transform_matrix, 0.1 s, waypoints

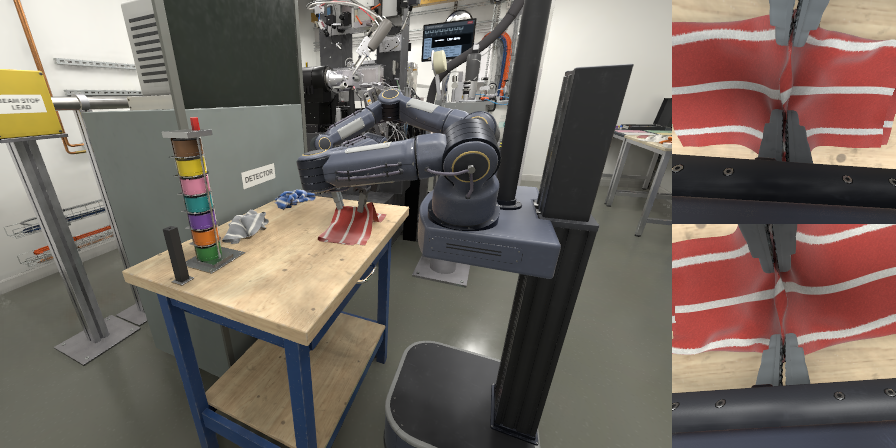R 488 -56 892, -30 0 -95, 1 100 0, 3. L 405 -57 892, 19 0 -98, -1 -100 0, 3. Base. Camera 20 907 1247, 42 -83 -37, -90 -44 -3
right matrix: -0.955 0.007 -0.297 0.488 0.006 1.000 0.003 -0.056 0.297 0.001 -0.955 0.892; gripper: 0.003
left matrix: 0.981 -0.005 0.192 0.405 -0.005 -1.000 -0.003 -0.057 0.193 0.002 -0.981 0.892; gripper: 0.003
base: 0.000 0.000 0.000

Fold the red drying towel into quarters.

right matrix: -0.955 0.001 -0.295 0.490 0.002 1.000 -0.003 -0.059 0.295 -0.003 -0.955 0.926; gripper: 0.002
left matrix: 0.980 0.001 0.197 0.407 0.000 -1.000 0.001 -0.057 0.197 -0.001 -0.980 0.926; gripper: 0.001
